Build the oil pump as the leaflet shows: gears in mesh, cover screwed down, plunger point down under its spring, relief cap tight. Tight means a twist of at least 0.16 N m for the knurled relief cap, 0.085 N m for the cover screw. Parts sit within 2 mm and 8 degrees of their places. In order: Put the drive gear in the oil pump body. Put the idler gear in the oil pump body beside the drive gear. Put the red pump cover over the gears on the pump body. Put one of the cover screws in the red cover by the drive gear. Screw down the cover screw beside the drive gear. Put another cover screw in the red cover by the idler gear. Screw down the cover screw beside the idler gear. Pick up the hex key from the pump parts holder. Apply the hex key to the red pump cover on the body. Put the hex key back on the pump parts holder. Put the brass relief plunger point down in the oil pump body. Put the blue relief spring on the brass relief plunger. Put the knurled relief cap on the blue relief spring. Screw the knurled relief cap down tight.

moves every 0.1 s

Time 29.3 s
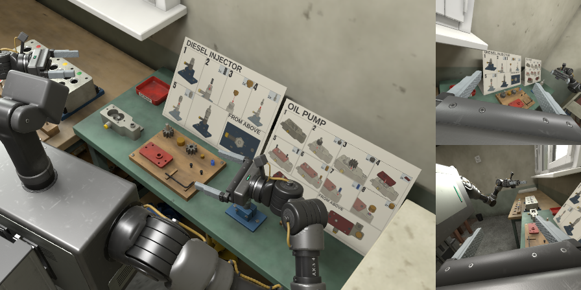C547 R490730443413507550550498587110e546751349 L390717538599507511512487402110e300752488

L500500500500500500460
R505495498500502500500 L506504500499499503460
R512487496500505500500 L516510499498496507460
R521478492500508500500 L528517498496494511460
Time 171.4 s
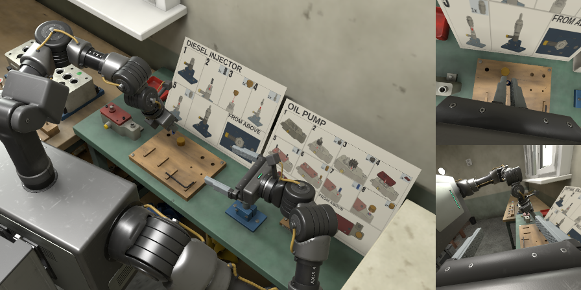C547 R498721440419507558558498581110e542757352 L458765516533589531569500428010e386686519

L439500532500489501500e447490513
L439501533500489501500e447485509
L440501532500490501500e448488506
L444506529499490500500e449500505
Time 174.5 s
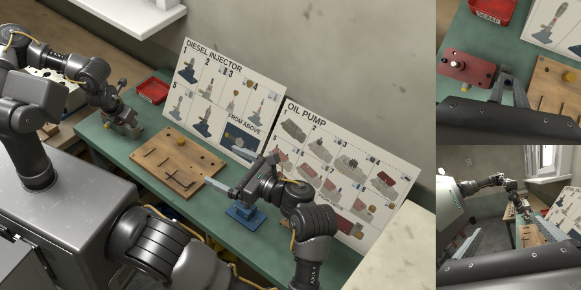C547 R498721440419507558558497581110e542757352 L423779535525589537583500445020e353692525

hold
hold
L499489500499495501500
L501479499497488502520
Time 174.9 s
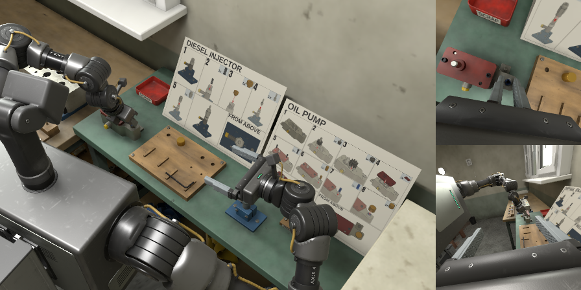C547 R498721440419507558558497581110e542757352 L423778535524589537583500445020e354691525

L513478495493476502500e543468494
L526487490490464503500e569461487
L537494487487453503500e585466479
L543498485486448502500e583478474
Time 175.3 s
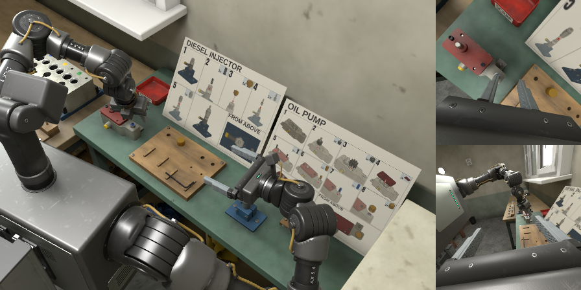C547 R498721440419507558558497581110e542757352 L432772532505595532599499487040e376678521

L548500483485445499500e572494474
L550500482485445496500e560503475
L549502482486444493500e545512480
L548504484489447491500
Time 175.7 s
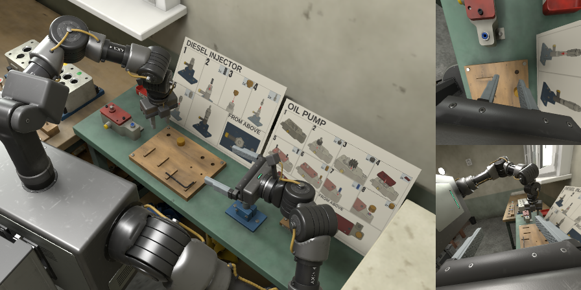C547 R498721440419507558558498581110e542757352 L451772525492599511581500558040e400678511

L542512486492457491500
L534519489495469493500
L520523494497483496500
L509521498499494498500
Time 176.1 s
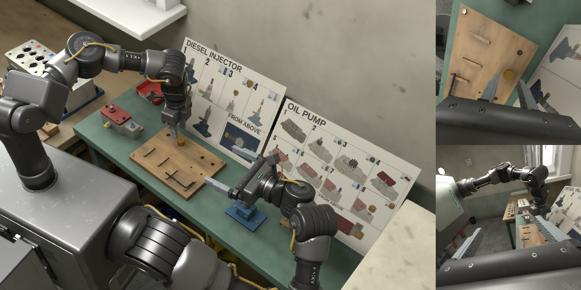C547 R498721440419507558558498581110e542757352 L464778520499600500547501589040e409688508

L502513500
hold
hold
L499500500
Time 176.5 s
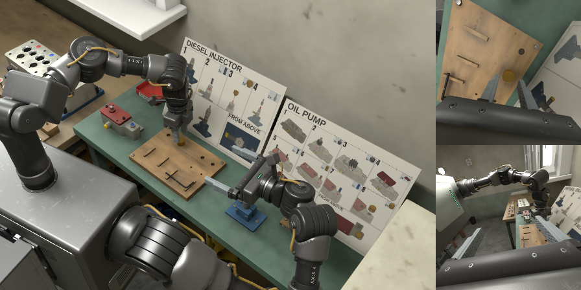C547 R498721440419507558558497581110e542757352 L465781520500600500546500589040e409691508

hold
L500504500
L500510500
L500515500
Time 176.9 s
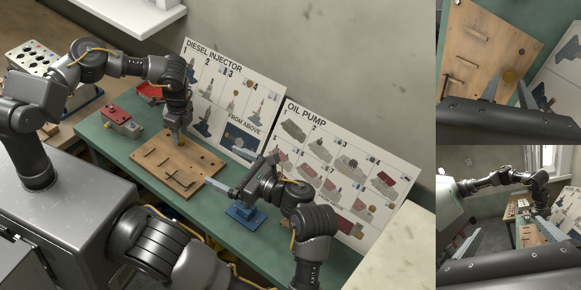C547 R498721440419507558558497581110e542757352 L465783520500600500546500589040e409692508

L500515500
L500511500
hold
L499501500
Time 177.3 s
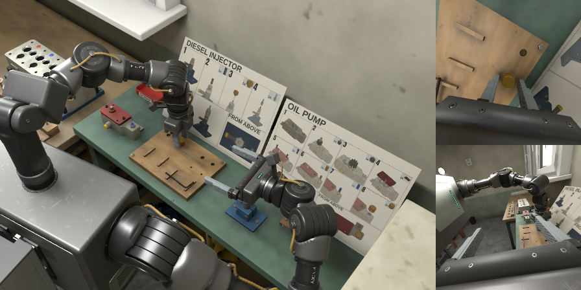C547 R498721440419507558558498581110e542757352 L465787520500600500547500589040e410695508

L499500500
L500500500500500500460
hold
L500500500
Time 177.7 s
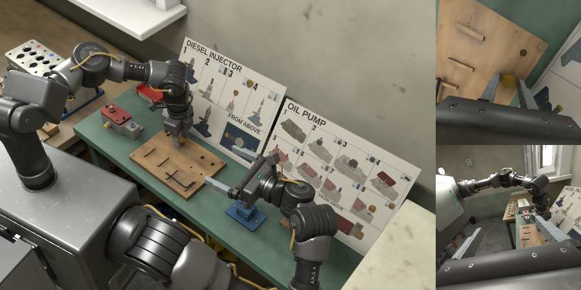C547 R498721440419507558558497581110e542757352 L465787520500600500547500588033e410695508

hold
hold
hold
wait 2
L500489500500497500500
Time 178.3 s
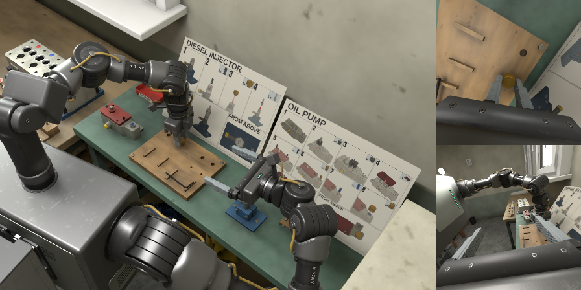C547 R498721440419507558558497581110e542757352 L465787520500600500547500588027e410695508

L499476500500492500500
L495461502500481500500e490472504
L488456503500470500500e483464506
L476462508500459500500e473466511
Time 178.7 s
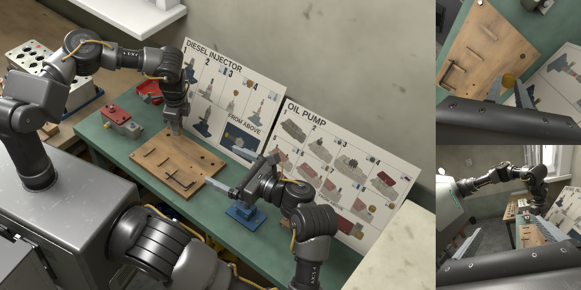C547 R498721440419507558558497581110e542757352 L462773521500600501518499598027e406686509

L463477512500451500500e464475516
L451490516499446500500e452487522
L444496519499445500500e447491522
L441500519499445500500e443497521
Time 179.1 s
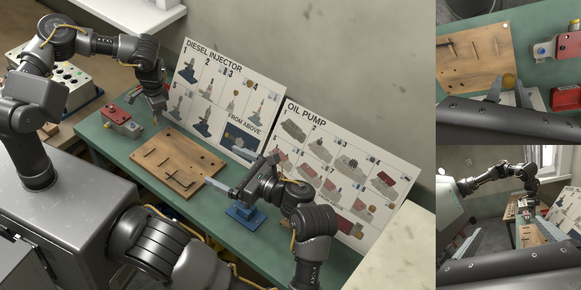C547 R498721440419507558558498581110e542757352 L443769528500600500449500586027e389679517

L443501518500446500500e446500517
L451506514500453500500
L461510512500462500500
L474516508500477500500
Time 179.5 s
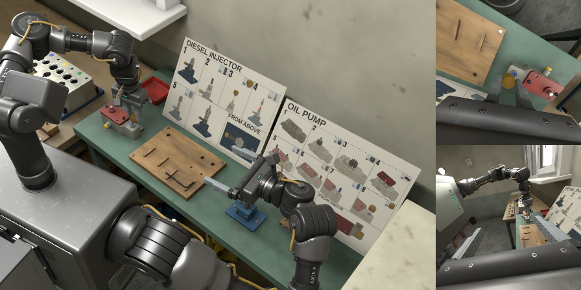C547 R498721440419507558558497581110e542757352 L425772533500600500409500543027e370681523

L487517505
L496513501
hold
hold
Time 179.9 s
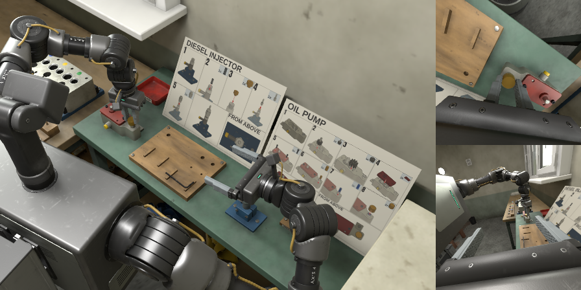C547 R498721440419507558558498581110e542757352 L423776534500600500408500539027e367685524

hold
hold
L499503500
L500506500
L500508500
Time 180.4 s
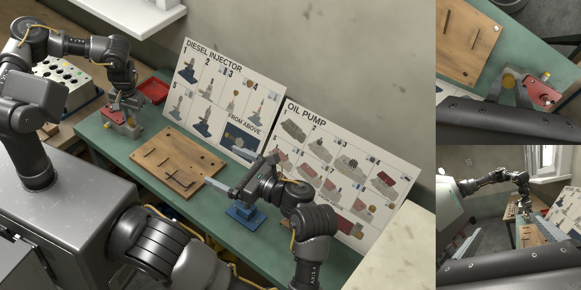C547 R498721440419507558558497581110e542757352 L423777534500600500408500540027e367686524

L500506500
hold
hold
hold
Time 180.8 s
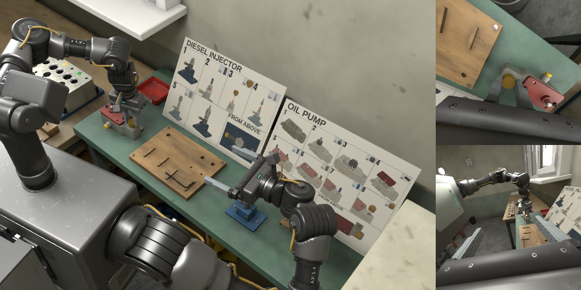C547 R498721440419507558558497581110e542757352 L423778534500600501408500540027e368687524

L500501499500523500500
L500501499500545500500e504491498
L500501500500559501500
L500501500500561501500
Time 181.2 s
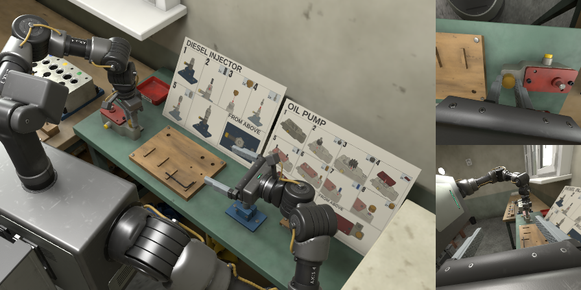C547 R498721440419507558558497581110e542757352 L423778534500600500445500583027e369684523

L500501500500560501500e505488497
L499501500500561500500
L499501500500560500500
L499501500500560501500
